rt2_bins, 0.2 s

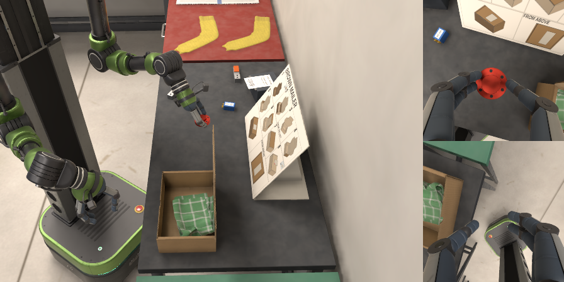R 481 -253 153, 17 4 -99, -49 -87 -12, 50, tips 0 -34 146, 12 33 147, -12 32 146. L 487 232 161, 28 33 -90, 73 -68 -2, 44, tips 0 29 144, 12 -28 146, -12 -35 147. Base. Camera 1150 -641 1151, -41 57 -71, 82 57 -1

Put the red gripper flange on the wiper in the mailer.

0 128 128 128 128 128 128 153 128 128 128 128 128 128 128 128 128 145 85 123 129 128 112 197 128 128 128 128 128 128 128 128 128 128 128 128
